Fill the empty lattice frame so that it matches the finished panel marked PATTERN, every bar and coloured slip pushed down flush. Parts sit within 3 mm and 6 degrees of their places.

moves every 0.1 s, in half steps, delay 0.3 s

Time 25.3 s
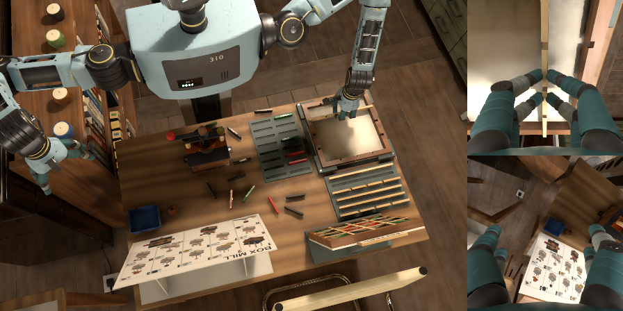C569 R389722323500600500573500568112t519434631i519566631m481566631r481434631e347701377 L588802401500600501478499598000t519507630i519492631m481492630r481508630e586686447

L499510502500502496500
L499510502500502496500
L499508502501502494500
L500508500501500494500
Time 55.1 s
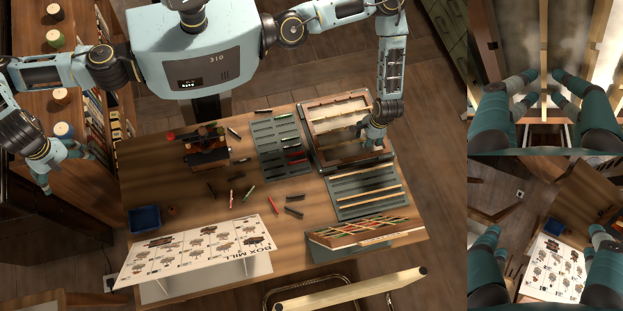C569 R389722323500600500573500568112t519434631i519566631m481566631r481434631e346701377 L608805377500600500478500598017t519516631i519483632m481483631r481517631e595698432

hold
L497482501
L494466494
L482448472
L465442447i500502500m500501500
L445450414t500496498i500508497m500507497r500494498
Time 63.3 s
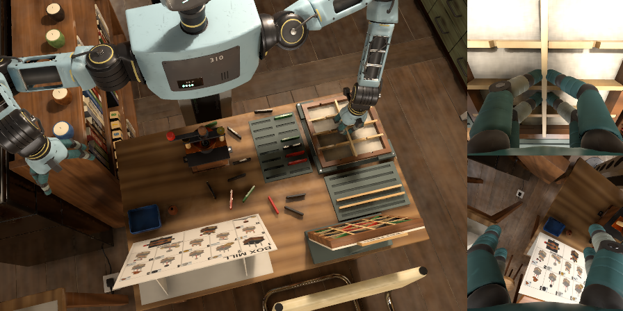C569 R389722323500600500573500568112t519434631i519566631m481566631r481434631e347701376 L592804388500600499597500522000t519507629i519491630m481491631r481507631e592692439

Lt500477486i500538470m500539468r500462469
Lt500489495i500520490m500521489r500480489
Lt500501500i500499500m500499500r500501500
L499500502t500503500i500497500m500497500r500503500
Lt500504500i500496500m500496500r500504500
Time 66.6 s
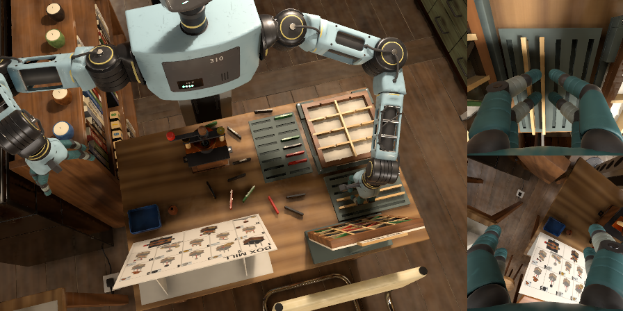C569 R389722322500600500573500568112t519434631i519566631m481566631r481434631e346701377 L593798326499600501478499598009t519512631i519488631m481488631r481512631e596717399

hold
hold
hold
L524502508
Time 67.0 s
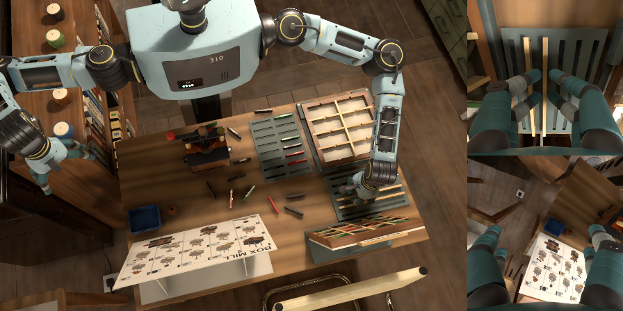C569 R389722323500600500573500568112t519434631i519566631m481566631r481434631e346701377 L593799325500600500477500597009t519512631i519488631m481488631r481512631e596718398

L548506514
L568510516
L570512516500502500500
L553514514
L528518508
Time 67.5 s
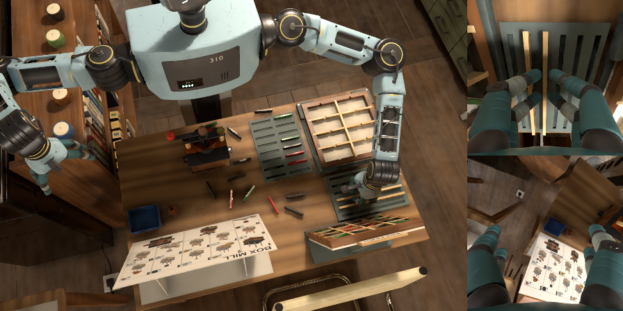C569 R389722323500600500573500568112t519434631i519566631m481566631r481434631e346701377 L596799326500600500477500597009t519512631i519488631m481488631r481512631e596718398

L511522505
L503524502
L499522502
L499518502
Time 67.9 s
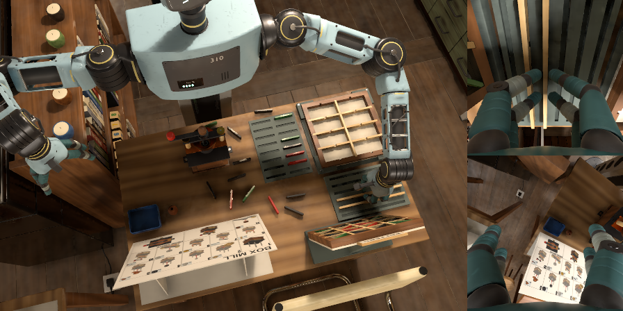C569 R389722323500600500573500568112t519434631i519566631m481566631r481434631e346701377 L605802328499600500478500598009t519512631i519488631m481488631r481512631e596719399

hold
hold
hold
L499500502t500496501i500504501m500505500r500495500
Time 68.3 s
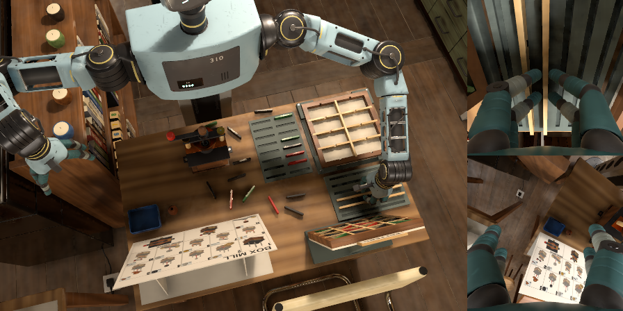C569 R389722323500600500573500568112t519434631i519566631m481566631r481434631e346701377 L605805328500600500478500598009t519512631i519488631m481488631r481512631e595720398

hold
Lt500495500i500504500m500505500r500495500
Lt500494497i500508496m500509496r500491496
Lt500482490i500526485m500526484r500474484
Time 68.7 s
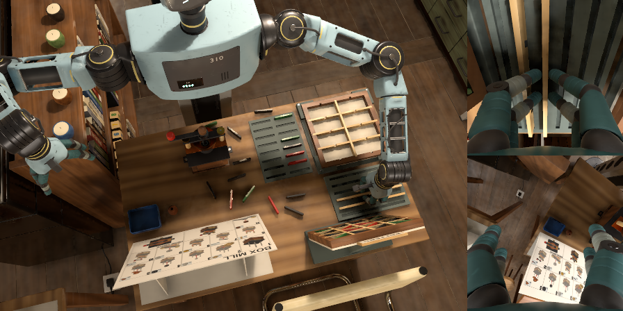C569 R389722323500600500573500568112t519434631i519566631m481566631r481434631e346701377 L605806328500600500478500598008t519512631i519488631m481488631r481512631e595720398

Lt500473482i500539470m500540469r500461469
Lt500471479i500542464m500542463r500458463
Lr500459465
Lt500472481
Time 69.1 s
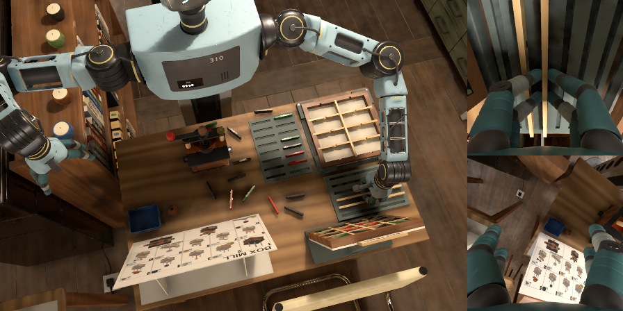C569 R389722323500600500573500568112t519434631i519566631m481566631r481434631e346701377 L605806328500600500478500598002t519508631i519490631m481491631r481509631e595720398

hold
hold
L499480502
L497460505500502500500
L492436521500514500500
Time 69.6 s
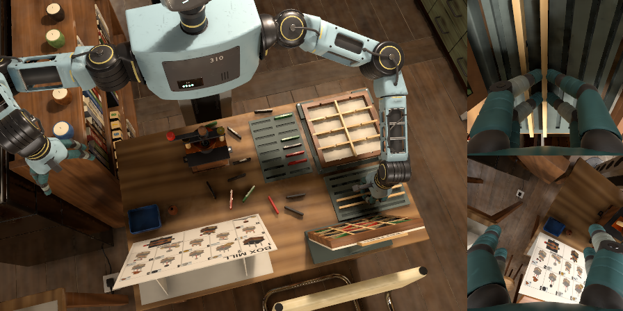C569 R389722323500600500573500568112t519434631i519566631m481566631r481434631e346701377 L605806328500600500478500598000t519507630i519491631m481492631r481508630e595720398

L480424544500532500500
L462432580500560500500
L445448614502588501500
L437470635502608501500
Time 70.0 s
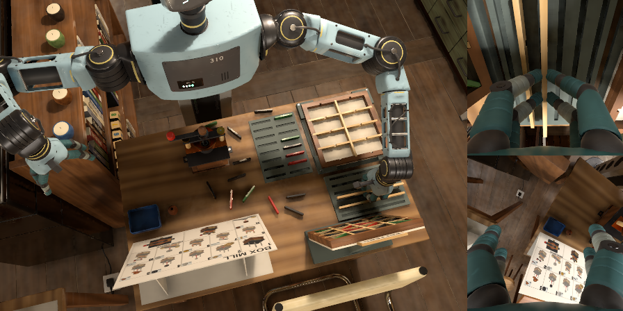C569 R389722322500600500573500568112t519434631i519566631m481566631r481434631e346701377 L604798331500600500485500599000t519507630i519491631m481492631r481508630e597716403

L433484642502620501500
L432494644502626501500
L430498643503628502500e476434603
L427502648503624502500
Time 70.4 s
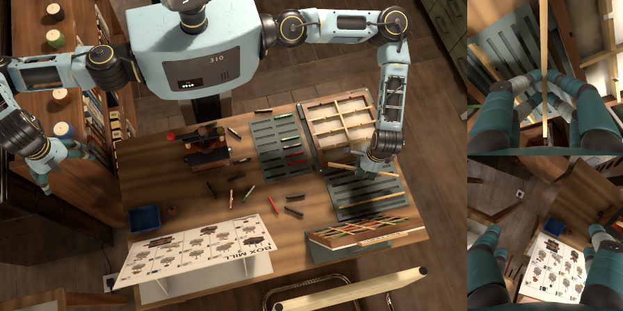C569 R389722323500600500573500568112t519434631i519566631m481566631r481434631e346701377 L597792347501600499530501595000t519507630i519491631m481492631r481508630e598708416

L428506646503614502500
L440520623503588502500
L456532590501560503500t500473482m500542463
L473532551501534503500
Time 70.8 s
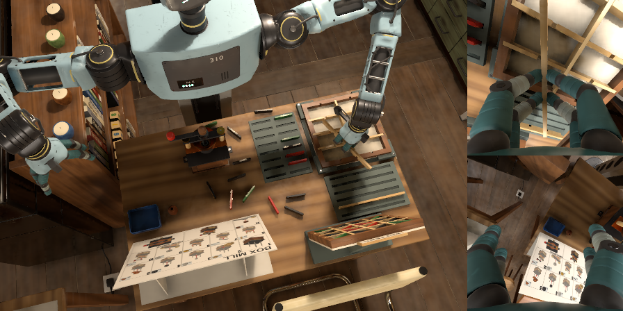C569 R389722323500600500573500568112t519434631i519566631m481566631r481434631e347701376 L584792373501600499588499547000t519507630i519491631m481492631r481508630e593694436

L487524525
hold
hold
hold
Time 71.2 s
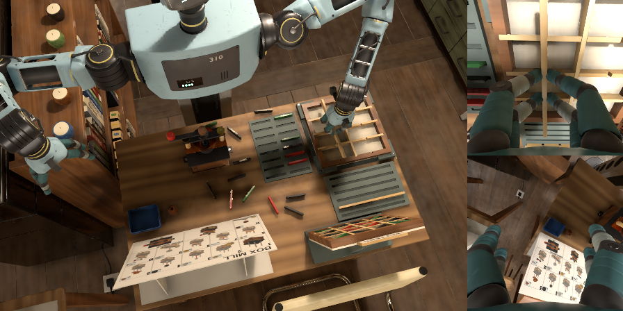C569 R389722323500600500573500568112t519434631i519566631m481566631r481434631e347701376 L579796384500600499597500522000t519507630i519491631m481492631r481508630e591690440

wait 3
L500504500
L499510502
L499514502503500499500
L499514502
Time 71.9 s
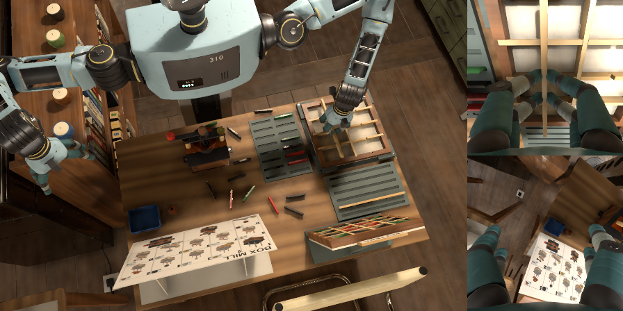C569 R389722323500600500573500568112t519434631i519566631m481566631r481434631e346701376 L578797385500600500598500521000t519507630i519491631m481492631r481508630e591690440

L500514500
L499514502
L499514502t500474483i500542463
L502512501
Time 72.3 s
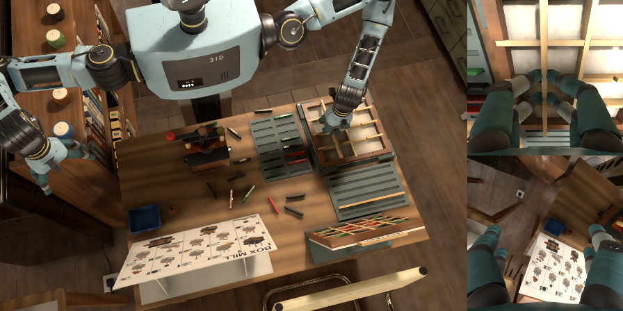C569 R389722323500600500573500568112t519434631i519566631m481566631r481434631e347701376 L578799385500600501598500521000t519507630i519491631m481492631r481508630e592692438

L502510501
L499508502
L498508503
L499508502
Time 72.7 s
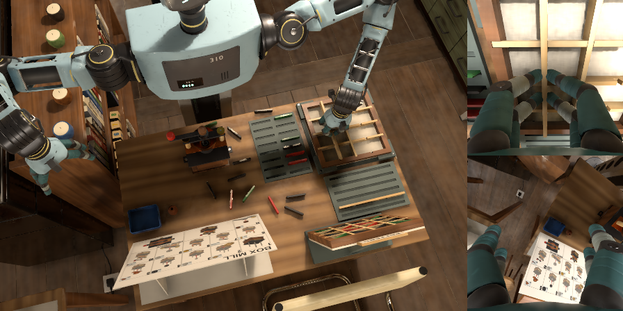C569 R389722323500600500573500568112t519434631i519566631m481566631r481434631e347701376 L578801385500600501598500521000t519507630i519491631m481492631r481508630e593693437

L502508501
L502510501
L501510503
L501510503
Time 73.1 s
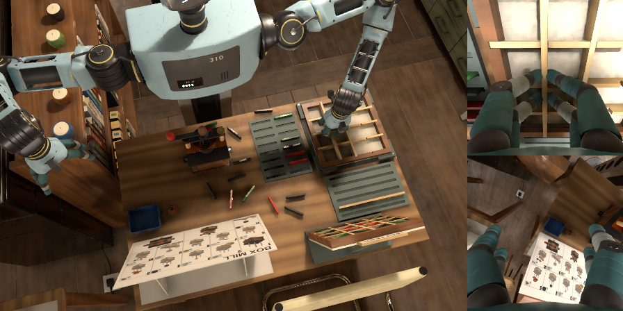C569 R389722323500600500573500568112t519434631i519566631m481566631r481434631e346701376 L578803385500600501598500521000t519507630i519491631m481492631r481508630e593694436

L501510503
hold
hold
hold
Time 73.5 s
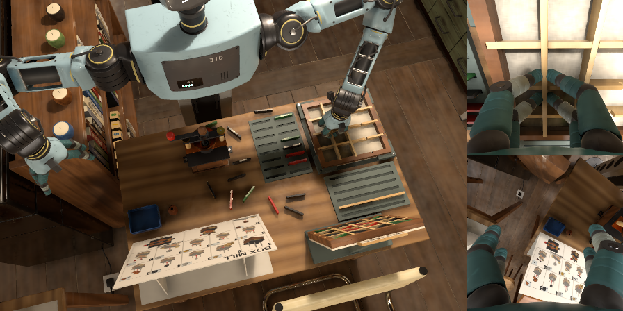C569 R389722323500600500573500568112t519434631i519566631m481566631r481434631e346701376 L578804385500600501598500521000t519507630i519491630m481492631r481508630e593695435

L499502502500500500500t500482490i500531479m500531478r500470480
Lt500496498i500508496m500508496r500492496
L500500500t500502500i500498500m500498500r500502500
Lt500503500i500496500m500496500r500503500
Lt500506500i500494500m500494500r500506500
Lt500507501i500494500m500494500r500507500
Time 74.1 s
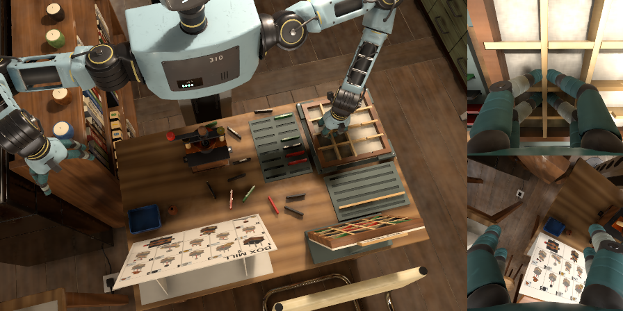C569 R389722323500600500573500568112t519434631i519566631m481566631r481434631e347701376 L578805385500600500598500521001t519508630i519491631m481491631r481508631e594695435

L499500502i500496500
Lr500503500
Lm500499500
hold
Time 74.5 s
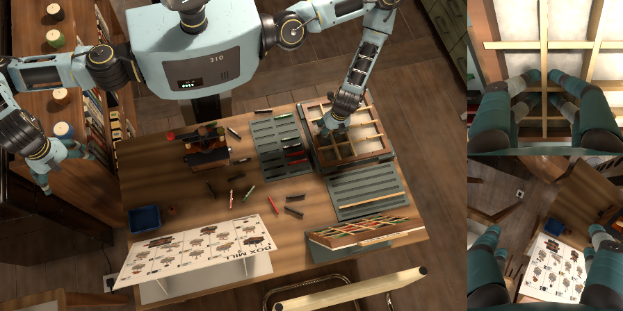C569 R389722323500600500573500568112t519434631i519566631m481566631r481434631e347701376 L578805385500600501598500521012t519514630i519485631m481486631r481514631e594695435

L502498501
hold
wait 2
L498482499
L501464491500494500500
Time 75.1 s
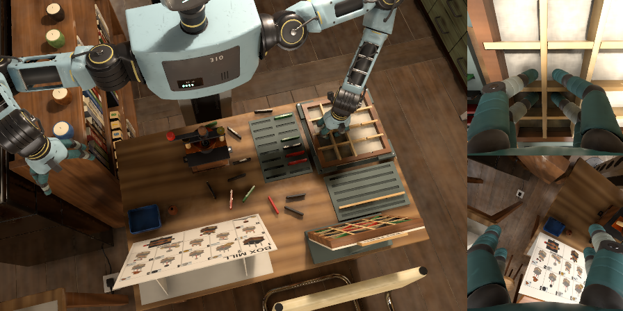C569 R389722323500600500573500568112t519434631i519566631m481566631r481434631e347701376 L578805385500600501598500521017t519517631i519483631m481483631r481516631e594695435

L509448463500476500500
L519442427500454500500m500501500
L527454389500426500500t500495499i500507498m500508498r500493498
L534468363500404500500t500498500i500502500m500502500r500498500
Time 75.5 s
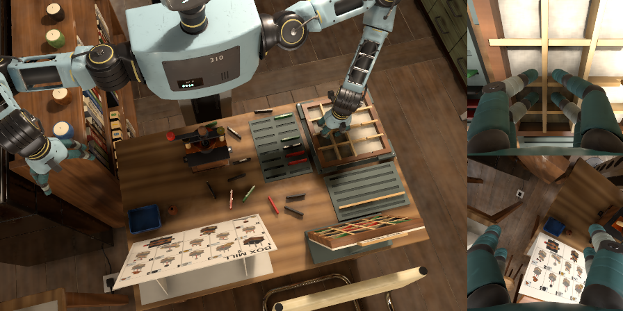C569 R389722323500600500573500568112t519434631i519566631m481566631r481434631e347701376 L579800383500600501597500525017t519517631i519483631m481483631r481516631e593693437

L535484350500390500500t500494498i500509497m500510497r500491497
L537492346498382499500t500501501i500499501m500498501r500501501
L534496347498378499500r500502501
L534498347497378498500e503562382
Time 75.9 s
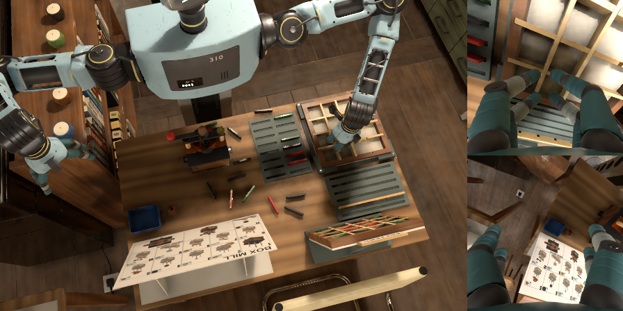C569 R389722323500600500573500568112t519434631i519566631m481566631r481434631e346701376 L583794366500600501579499561011t519514631i519487630m481487630r481513630e595698431

L535500345497384498500t500501500
L535502350498396496500
L530516377499422497500
L520528411498448496500
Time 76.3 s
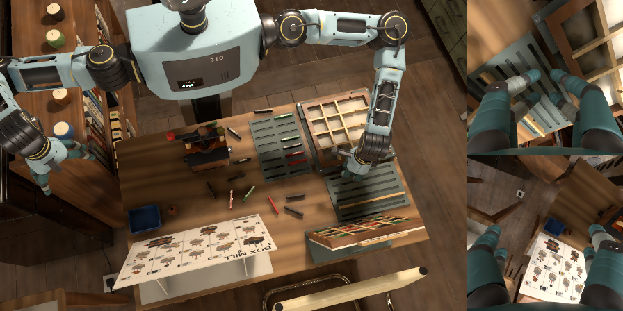C569 R389722323500600500573500568112t519434631i519566631m481566631r481434631e347701376 L589794341499600501523499597012t519514631i519486631m481486631r481514631e598710414

L512530451498472496500
L507522478
hold
hold
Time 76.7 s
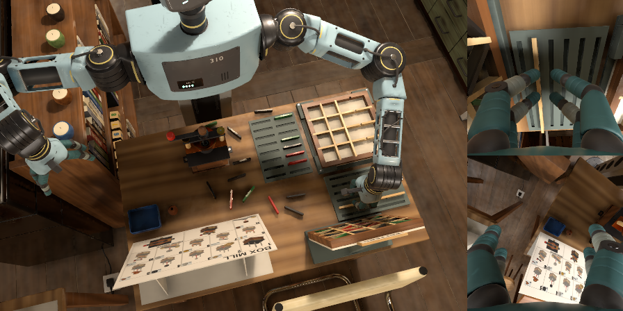C569 R389722322500600500573500568112t519434631i519566631m481566631r481434631e346701377 L594797321499600501481498598013t519515631i519486631m481486631r481514631e595718395

hold
hold
hold
hold
